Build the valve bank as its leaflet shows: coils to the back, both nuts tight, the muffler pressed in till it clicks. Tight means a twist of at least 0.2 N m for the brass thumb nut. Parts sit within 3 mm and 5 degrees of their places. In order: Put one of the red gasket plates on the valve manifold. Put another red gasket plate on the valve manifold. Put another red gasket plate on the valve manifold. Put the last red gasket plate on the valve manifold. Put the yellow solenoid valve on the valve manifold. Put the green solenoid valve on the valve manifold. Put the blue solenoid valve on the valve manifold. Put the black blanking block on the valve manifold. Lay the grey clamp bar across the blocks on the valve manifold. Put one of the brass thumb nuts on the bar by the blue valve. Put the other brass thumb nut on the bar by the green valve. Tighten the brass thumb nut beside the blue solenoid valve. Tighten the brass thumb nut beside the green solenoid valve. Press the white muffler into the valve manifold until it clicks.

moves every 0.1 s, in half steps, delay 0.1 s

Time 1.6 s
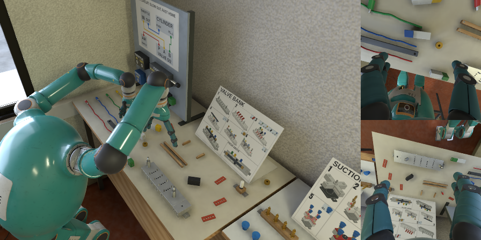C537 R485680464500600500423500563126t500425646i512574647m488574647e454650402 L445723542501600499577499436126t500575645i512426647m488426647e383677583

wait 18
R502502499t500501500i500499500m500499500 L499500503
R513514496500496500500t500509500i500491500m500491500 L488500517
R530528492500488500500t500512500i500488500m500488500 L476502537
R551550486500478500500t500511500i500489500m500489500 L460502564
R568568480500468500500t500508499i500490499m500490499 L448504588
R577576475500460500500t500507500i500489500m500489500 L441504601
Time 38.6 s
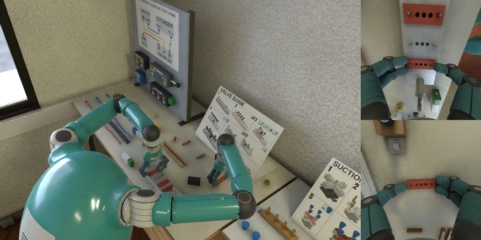C537 R551757476500600500422500437053t500465633i512534634m488535634e557703401 L476749480500600500419500442048t500533630i512468631m488468631e431696540

R500500500t500504497m500495497 Lt500502502i500498502m500498502
Rt500497502i500501500m500501500 Lt500503503i500497504m500497504
Rt500500502i500499500m500499500 L500500500t500505506i500495506m500495506
Rt500503501i500498500m500497500 Lt500506508i500492511m500492511
Rt500504499i500497499m500497499 Lt500514512i500482513m500482513
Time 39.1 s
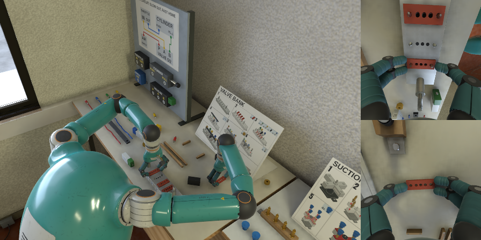C537 R551757476500600500422500437048t500466632i512531631m488532631e557703401 L476749480500600500419500442053t500536634i512465635m488465635e431696540

Rt500504498i500497498m500497499 Lt500522510i500480511m500480511
Lt500523508i500488504m500488504
Lt500524504m500497500
Rm500496499 Lt500517501i500500499
Lt500501500
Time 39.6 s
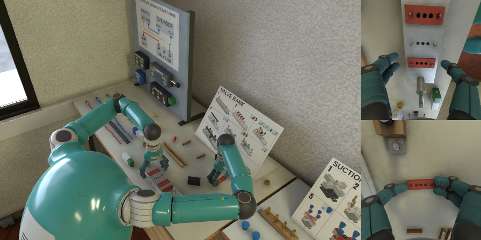C537 R551757476500600500422500437048t500467631i512531631m488531631e557703401 L476749480499600499419499442094t500558646i512446647m488447647e431697540

Lt500495500
hold
L500498500
L500494500
L500484500
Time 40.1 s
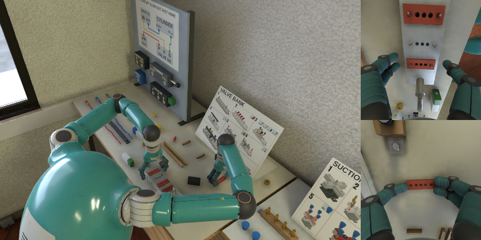C537 R551757476500600500422500437048t500466631i512531631m488531631e557703401 L475749480500600500418500442091t500555645i512446646m488447647e431696540

L501470502
R498490501 L502450508
R496472500 L502426517
R472456498 L499420538500488500500
R437452498 L495434567500466500500
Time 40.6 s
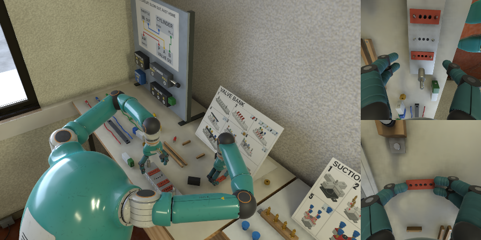C537 R550753476500600500422500437048t500466631i512531631m488531631e557701401 L476736483500600500419500441091t500555645i512446646m488447647e428688541

R405460498500502500500 L493458590500448500500
R389474497 L493482599500440500500
R380484497498502501500 L494496597500436500500
R377488496498504501500 L494500592501434502500e445496520
R377490496e490494561 L494500588501434502500e453492517
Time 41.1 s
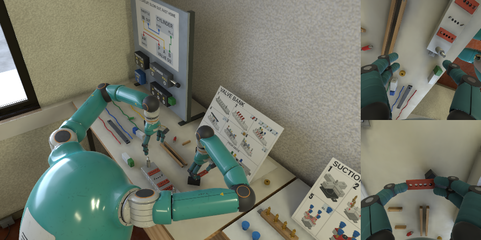C537 R522745474501600500421500438048t500466631i512531631m488531631e556700410 L474728507500600499458500409091t500555645i512446646m488447647e411685548

R377490494499502503500 L494500583503436501500e457494512
R379490495501504502500 L496500582502436499500e462496510
R384494495 L495504580500436500500e467498510
R395494496 L494500583502436499500
R419498498499502503500 L494500583503438501500
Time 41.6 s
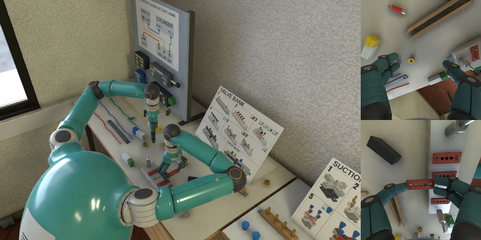C537 R490743472501600500420501440048t500466631i512531631m488531631e550698432 L473728530500600499518499402091t500555645i512446646m488447647e401684551

R445506498 L494500588503436501500
R472514498 L495500589502436499500
R490516498 L493504595502438499500
L494510601503440501500
L494522592501450502500
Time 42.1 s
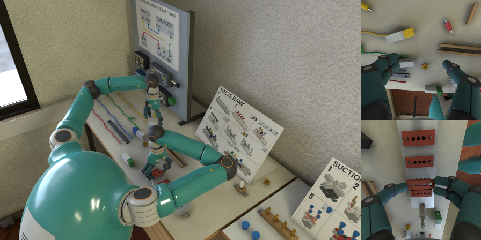C537 R480745472500600500419500441048t500466631i512531631m488531631e546699438 L471729555500600500571500429091t500555645i512446646m488447647e398685551

L496538569500468500500
L496544542502486499500
L498538519
R500500500 L500524504
hold
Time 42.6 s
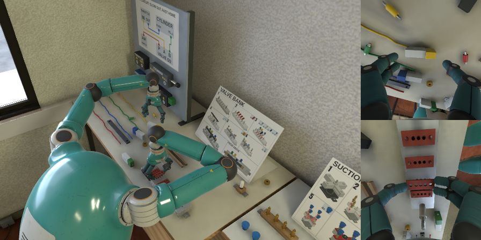C537 R480745472500600500419500441048t500466631i512531631m488531631e546699438 L470738568500600499584500445091t500555645i512446646m488447647e398690552

hold
hold
hold
R500504500499498498500
R499508498498498496500i500497500m500496498
R500510500
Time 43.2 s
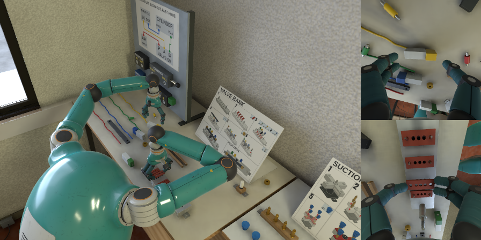C537 R480746472500600499420500441048t500466631i512531631m488531631e546700439 L470738568500600500584500445091t500555645i512446646m488447647e398690552

R500510500499500498500
R500510500
R500510500
R500512500
R500512500
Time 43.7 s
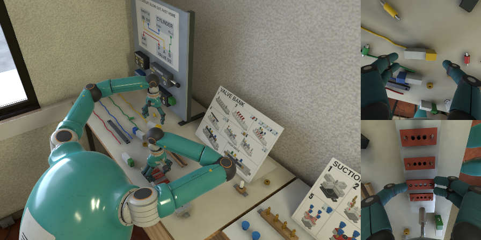C537 R480748472502600499420501441048t500466631i512531631m488531630e546701439 L470738568500600500584500445091t500555645i512446646m488447647e398690552

R500512500
R500510500
R500500500
hold
hold
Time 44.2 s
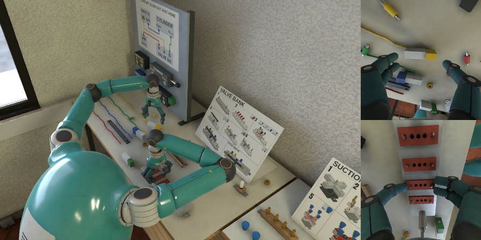C537 R480750472502600499420501441048t500466631i512531631m488531630e546702439 L470738568500600500584500445091t500555645i512446646m488447647e398690552

hold
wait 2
L500502500
L500510500
L500520500
L500530500500502500500
